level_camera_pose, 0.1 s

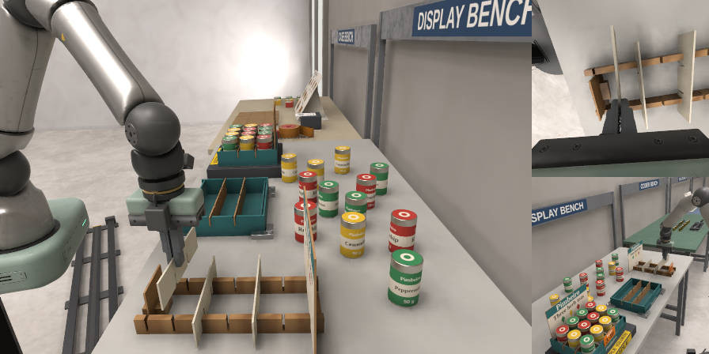R -170 339 510, 0 100 0, 99 0 -12, 2. Base. Camera 449, -2 36 93, 100 5 0
R458585377500600500599500488002 B500500500

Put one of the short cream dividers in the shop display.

R459580387500600500596500471000
